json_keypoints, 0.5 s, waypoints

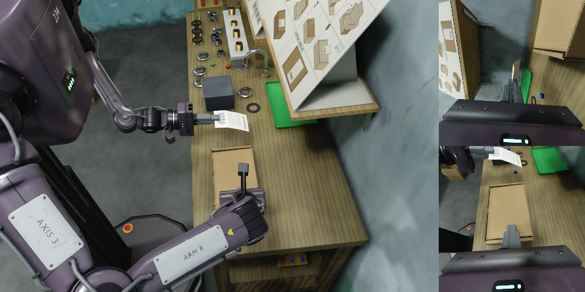R 453 -81 121, 2 71 -71, 100 -2 1, 0. L 406 188 141, 99 -2 -10, -10 0 -99, 0. Base. Camera 416 -567 916, -1 64 -77, 99 -8 -8
{"right": {"points": [450.9, -165.8, 205.9, 443.3, -81.0, 120.8, 463.3, -81.5, 120.9]}, "left": {"points": [287.0, 189.8, 152.6, 405.4, 187.8, 130.6, 407.4, 187.8, 150.5]}, "base": [0.0, 0.0, 0.000]}

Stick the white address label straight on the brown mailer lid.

{"right": {"points": [450.6, -167.0, 205.8, 442.9, -82.2, 120.7, 463.2, -82.6, 120.9]}, "left": {"points": [284.6, 6.0, 148.5, 402.4, 3.0, 123.9, 404.8, 2.9, 143.8]}, "base": [0.1, -0.1, 0.000]}
